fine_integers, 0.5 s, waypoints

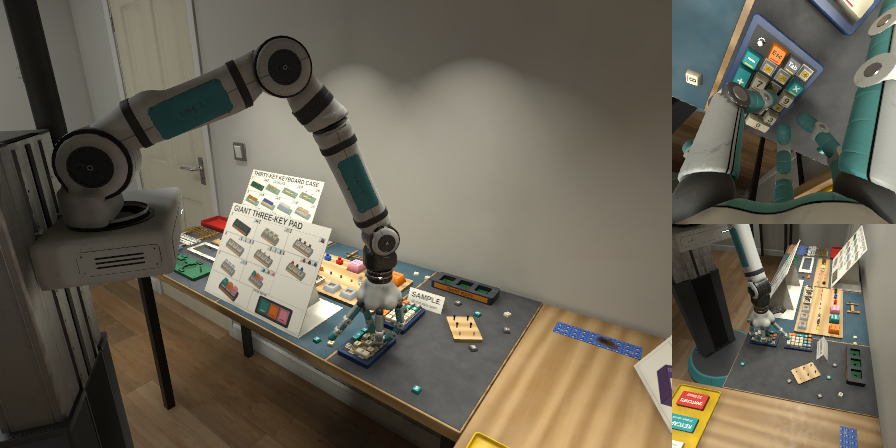R 584 -11 56, 0 0 -100, 26 -97 0, 33, tips 0 -25 147, 110 -36 132, 14 19 147, -14 19 146, -111 -35 131. Base. Camera 255 -787 644, 26 90 -34, 96 -29 -2
58394,-1094,5606,31133,4068,-46,3252,0,-2472,14667,10997,-3566,13192,1413,1944,14670,-1436,1928,14632,-11064,-3548,13136,0,0,0

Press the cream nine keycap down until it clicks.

59115,-3833,6063,29748,1624,46,5188,0,-3372,14667,11297,-3666,12892,2013,2744,14670,-2036,2728,14632,-11418,-3653,12774,5,19,1
